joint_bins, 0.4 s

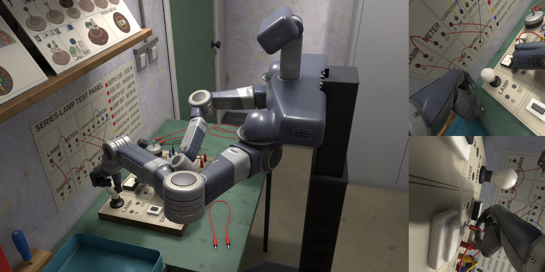R joints -12 78 -108 74 21 -91 45, 547 51 62, 48 -68 -56, 82 57 1, 0, tips 13 37 106, 19 56 109, 7 45 63, -10 43 56, -22 42 51. L joints 63 97 -92 91 94 -51 4, 553 264 160, 0 0 -100, -90 43 0, 10, tips 18 -29 106, 18 -65 108, 6 -43 74, -10 -41 66, -22 -39 59. Torso joints 575. Base. Camera -45 1039 874, 28 -82 -50, -95 -30 -5

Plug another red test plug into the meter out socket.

130 132 131 131 130 126 124 0 128 128 128 128 128 128 128 128 128 128 128 128 128 128 128 128 128 128 128 128 128 128 26 128 128 128 128 128 128 128 128 128 128 128 128 128 128 128 128 128 128 128
